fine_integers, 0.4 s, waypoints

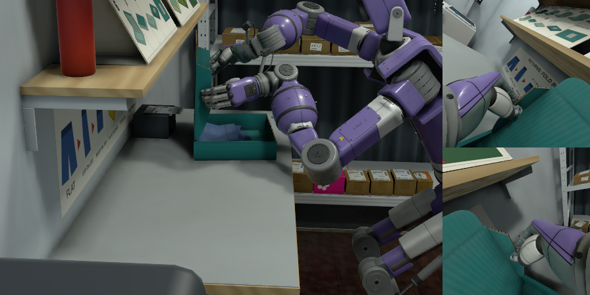R 653 -134 195, 74 32 -59, 39 -92 -2, 0, tips 15 40 124, 22 54 126, 4 53 125, -12 49 121. L 632 137 194, 95 -22 -23, -22 -98 2, 0, tips 15 -39 124, 20 -52 125, 4 -52 126, -13 -53 122. Base. Camera 468 1906 655, 6 -94 -33, -100 -7 1
65313,-13367,19538,-25935,-5122,-13073,0,1540,4035,12408,2186,5369,12606,365,5322,12472,-1224,4891,12150,63178,13674,19356,23382,-2414,18456,0,1519,-3887,12405,2014,-5211,12510,441,-5239,12583,-1289,-5265,12213,0,0,0

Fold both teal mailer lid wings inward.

64779,-12051,19434,-25650,-5594,-12828,64,1527,3936,12408,2083,5324,12615,379,5422,12468,-1236,5018,12165,62906,12145,19266,23182,-2858,18249,128,1531,-3697,12395,2016,-5317,12461,451,-5319,12583,-1294,-5378,12216,7,16,0
